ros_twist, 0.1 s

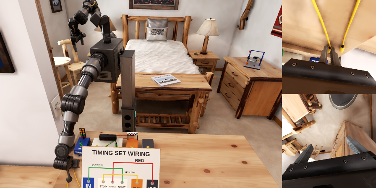R 332 -93 1381, 6 -28 -96, 13 95 -27, 110. L 131 686 841, 11 -52 -85, 98 21 0, 12. Base. Camera -344 1351 1796, 7 -86 -51, -100 -10 2

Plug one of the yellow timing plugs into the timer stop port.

right_twist: {linear: {x: 0.000, y: 0.000, z: 0.000}, angular: {x: 0.00, y: 0.00, z: 0.00}}
right_gripper: {position: 0.110}
left_twist: {linear: {x: 0.017, y: -0.009, z: 0.234}, angular: {x: 0.00, y: 0.00, z: 0.00}}
left_gripper: {position: 0.000}
cmd_vel: {linear: {x: 0.000, y: 0.000}, angular: {z: 0.00}}
